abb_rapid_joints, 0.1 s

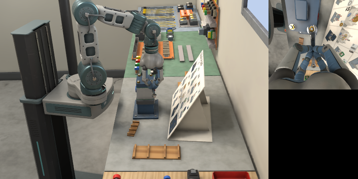R joints 47 -78 -8 126 0 62 59, 403 16 994, 0 0 -100, 89 -46 0, 8, tips 0 -15 158, 12 0 159, 0 13 158, -13 0 158. Torso joints 584. Base. Camera 767 -1436 1713, -27 86 -44, 96 27 -5
MoveAbsJ [47.3,-78.4,-7.8,126.4,0.1,61.6,58.6], vmax, fine, tool0;
g_MoveTo 8.5;
Set_thumb [0.0,-14.5,157.6];
Set_index [11.9,0.0,158.7];
Set_middle [0.0,12.9,158.2];
Set_ring [-12.9,0.0,158.1];
Set_torso [584.3];
Set_base [0.0,0.0,0.0];

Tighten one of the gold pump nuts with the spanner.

MoveAbsJ [47.4,-78.4,-7.9,126.4,0.0,61.7,58.4], vmax, fine, tool0;
g_MoveTo 0.0;
Set_thumb [0.0,-0.3,149.6];
Set_index [-13.0,0.0,143.4];
Set_middle [0.0,-9.1,144.5];
Set_ring [10.7,0.0,143.8];
